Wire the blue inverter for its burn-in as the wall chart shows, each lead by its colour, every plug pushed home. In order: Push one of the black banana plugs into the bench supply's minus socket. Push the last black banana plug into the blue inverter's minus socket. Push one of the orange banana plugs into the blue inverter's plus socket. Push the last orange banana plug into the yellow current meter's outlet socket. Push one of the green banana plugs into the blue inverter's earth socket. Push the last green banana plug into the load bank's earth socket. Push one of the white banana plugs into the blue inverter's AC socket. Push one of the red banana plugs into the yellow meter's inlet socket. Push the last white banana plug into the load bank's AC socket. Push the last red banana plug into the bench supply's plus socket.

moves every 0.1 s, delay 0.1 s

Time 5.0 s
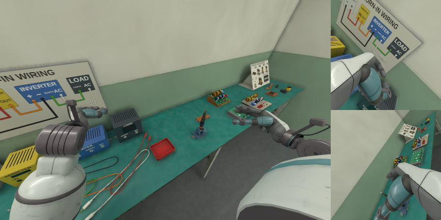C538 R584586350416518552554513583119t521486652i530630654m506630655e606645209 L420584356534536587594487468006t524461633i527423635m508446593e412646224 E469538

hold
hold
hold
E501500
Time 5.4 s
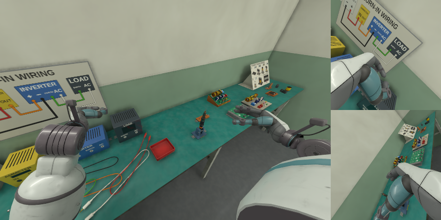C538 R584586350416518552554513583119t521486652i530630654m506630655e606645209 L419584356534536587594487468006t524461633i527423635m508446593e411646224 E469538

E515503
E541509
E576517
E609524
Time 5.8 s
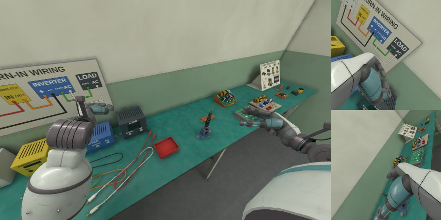C539 R594586343421518559561513578119t521486652i530630654m506630655e603645200 L431583363542536583591487460006t524461633i527423635m508446593e411646232 E474539

E632529
E641532
E636531
E617526
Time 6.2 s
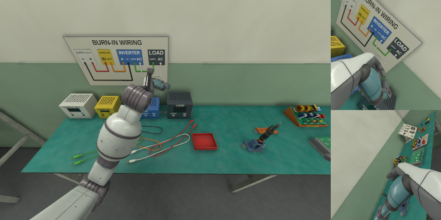C546 R639583280462518591592513536119t521486652i530630654m506630655e574642152 L509581380578536550558487419006t524461633i527423635m508446593e425643277 E505546

E585519
hold
hold
hold
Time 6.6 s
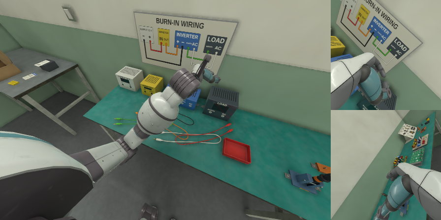C550 R648582229496518598599513502119t521486652i530630654m506630655e543641132 L560579368591536520526487404006t524461633i527423635m508446593e446642301 E525551

hold
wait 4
L501499500501500500500
L503496500502501500500
L506493501504501500500e499496506
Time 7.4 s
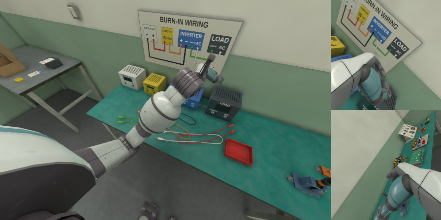C551 R647582227498518598599513500119t521486652i530630654m506630655e541640131 L562579368591536519525488404006t524461633i527423635m508446593e447642302 E526551

L508491501506502500500e498494509
L511488501508502500500e498493512
L513485500510503500500e498491514
L516481499512504500500e498489516
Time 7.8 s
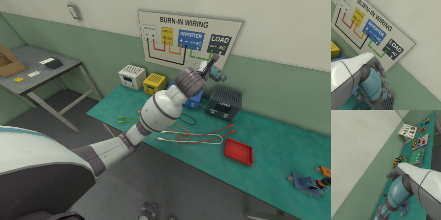C551 R647582227498518598599513500119t521486652i530630654m506630655e541641131 L565576368592535519523494403006t524461633i527423635m508446593e447640305 E526551

L517480499514504500500e497488518
L520479497516505501500e496486520
L521477496517506501500e496483521
L522476494519507501500e494481523
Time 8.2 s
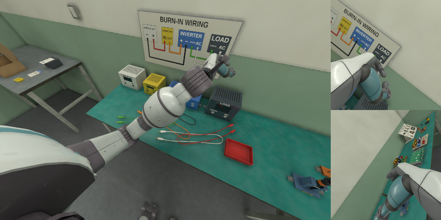C551 R647582227498518598599513500119t521486652i530630654m506630655e541640131 L573567367592532521517515403006t524461633i527423635m508446593e446634313 E526551

L523478492521507501500e493479524
L524478489522508502500e493477525
L525478487523509502500e492474526
L525482485525510503500e491472527
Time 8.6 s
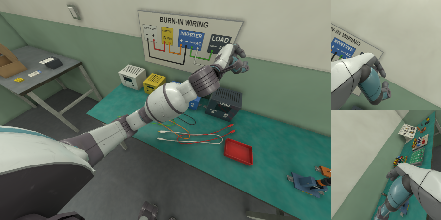C551 R647582227498518598599513500119t521486652i530630654m506630655e541640131 L583557364593529521507543410006t524461633i527423635m508446593e444626323 E526551

L524486483526511504500e489470527
L522490482527511505500e488468527
L520494480528512506500e487465527
L519502480529513507500e485463526
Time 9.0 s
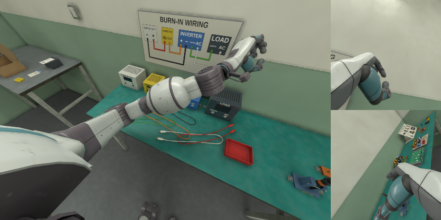C551 R647582227498518598599513500119t521486652i530630654m506630655e541640131 L593551357594528518491573432006t524461633i527423635m508446593e440613334 E526551

L516508479530514508500e484461525
L513516479532515510500e484460523
L508524479533517511500e484460520
L503531481533518512500
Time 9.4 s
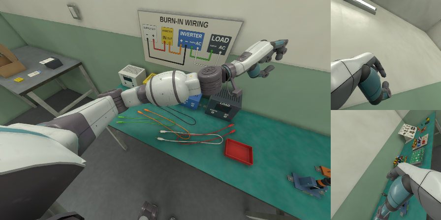C551 R647582227498518598599513500119t521486652i530630654m506630655e541640131 L601554348593533514472592473006t524461633i527423635m508446593e435598344 E526551

L498539484532518514500
L492545487532518514500
L485549492532519515500
L478555498531519517500
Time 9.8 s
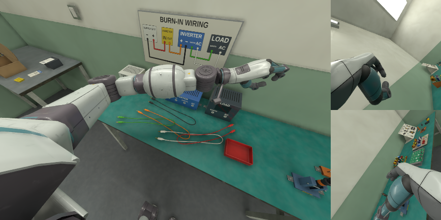C551 R647582227498518598599513500119t521486652i530630654m506630655e541641131 L600570341589544511455586525006t524460633i527423635m508446593e428584350 E526551

L470556504529520518500
L462558509527520518500e485465507
L456558511525521519500e486469506
L452556513524521520500e489469505
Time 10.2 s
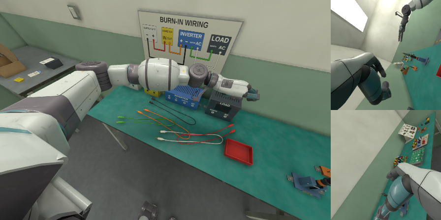C551 R647582227498518598599513500119t521486652i530630654m506630655e541641131 L588594342580559510452554569006t524460633i527423635m508446593e421570354 E526551

L448554515522522520500e491469505
L444549517520522520500e493471504
L439547519517522521500e493474503
L436539522515521521500e494474502
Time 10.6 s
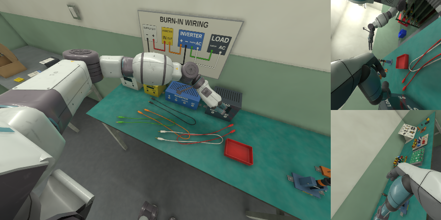C551 R647582227498518598599513500119t521486652i530630654m506630655e541640131 L566617347566575510468516593006t524460633i527423635m508446593e416559355 E526551

L434534524513521521500e494476501
L432529526512520521500e494478501
L432523526510518521500e496479501
L433517526508516521500e495481500
